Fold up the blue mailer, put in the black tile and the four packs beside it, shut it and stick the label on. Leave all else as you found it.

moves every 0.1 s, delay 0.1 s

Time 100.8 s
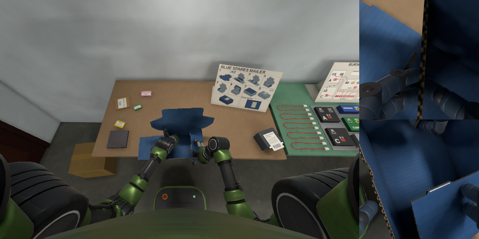C560 R521714318464582545526463589092t500446646i512553647m488556647e558654224 L482733341474592530586508551000t500510645i512495647m488496643e442656242 E500560

R496499507478504508500t500515500i500488501m500487501
R496493506474509511500t500525498i500481499m500478500
R497490509475513513500t500523497i500483499m500478500
R497490511478518512500t500521495i500480496m500476497
R498492513480521510500t500515496i500485497m500481497
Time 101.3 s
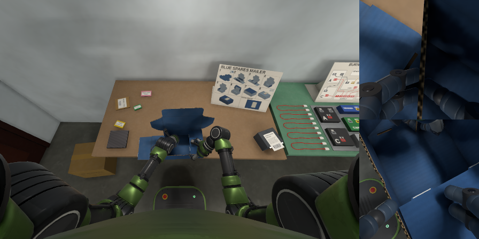C560 R520713320457587524539494592050t500469644i512534646m488539647e556656237 L482733340474592530586508551000t500510645i512495647m488496643e442656242 E500560

R498495514482524506500t500504499i500494499m500491499
R499497516484527503500t500493502i500504501m500502501
R499498517486528501500t500487504i500509503m500508502
R499498517487528500500t500492503i500505502m500506502
R500499516488528500500m500505502
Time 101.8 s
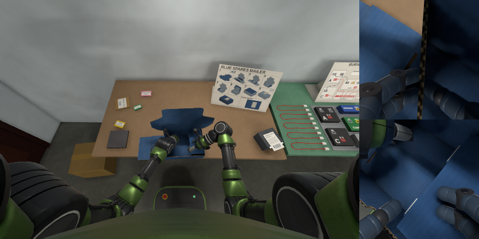C560 R520711327458589519571519568042t500470645i512530646m488528645e555656243 L482733340474592530586508551000t500510645i512495647m488496643e442656242 E500560

R500500515490529499500t500502500i500497500m500501501
R501502514493530499500t500505499i500496499m500498500
R502502513495530498500t500511497i500492498m500493499
R502502512497528498500t500517495i500487497m500488497
R502502510497524497500t500515496i500488498m500489498
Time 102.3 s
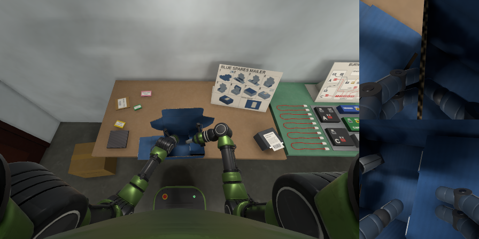C560 R521711333469592523593524527031t500476644i512525645m488523645e555656240 L482733340474592530586508551000t500510645i512495647m488496643e442656242 E500560

R503502507498516497500t500515495i500487497m500487497
R506503504499508497500t500510497i500490498m500490498
R509504503501503496500t500509498i500490498m500491499
R511504502501502492500
R508501502501504484500t500506499i500493499m500495500
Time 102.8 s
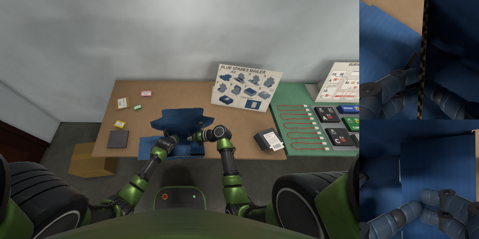C560 R523712335479594526598519509000t500495638i512508642m488505641e556656237 L482733340474592530586508551000t500510645i512495647m488496643e442656242 E500560

R504497502501506476500t500506499i500494499m500495500
R504495502501507475500t500500501i500500501m500501501
R508494502502506480500t500491504i500508503m500509503
R512496501501504489500t500478506i500521504m500518504
R513499501t500486505i500511503m500513504
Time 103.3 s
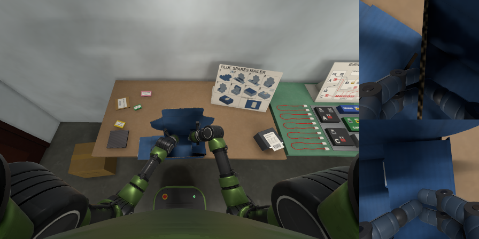C560 R528710336511595528599489500000t500492641i512509644m488508643e557656236 L482733340474592530586508551000t500510645i512495647m488496643e443656242 E500560

R513502501500500501500t500481503i500513501m500515502
R512504502500499503500t500489502i500504501m500506501
R511506502500498504500t500481500i500512500m500512500
R508510502499498505500t500489500i500505500m500505500
R503519502500498506500t500483499i500511500m500511500
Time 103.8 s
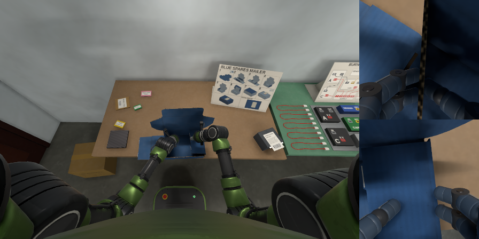C560 R533711336509596528600491501043t500467646i512527647m488527646e557656235 L482733341474592530586508551000t500510645i512495647m488496643e443656242 E500560

R499529503502498506500t500494500i500502500m500502500
R499538506507499505500t500497500i500501500m500501500
R500543509513499503500i500496500m500496500
R503539511515500501500t500511500i500495500m500495500
R505532511514500500500t500501500i500495500m500495500
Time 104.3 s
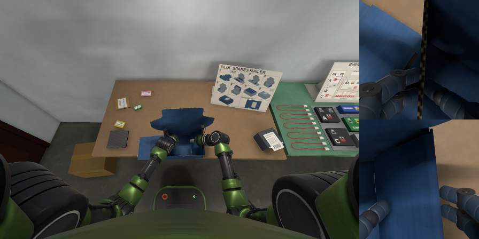C560 R533724338501593537600498503054t500459645i512530647m488530646e556656234 L482733340474592530586508551000t500510645i512495647m488496643e443656242 E500560

R504519509509500499500t500502500i500499500m500499500
R502509505t500502499i500498499m500498499
Rt500507499i500496499m500496499
R500501501t500506500
Rt500506500
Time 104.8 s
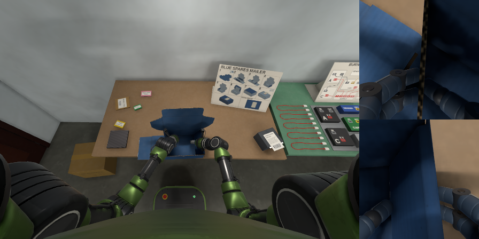C560 R535731341501589547600497503044t500463645i512525646m488525646e556656233 L482733340474592530586508551000t500510645i512495647m488496643e443656242 E500560

Rt500505500i500497500m500498500
Rt500505500m500497500
Rt500505500i500497500
Rt500505499m500497500
Rt500506499i500497500m500497500
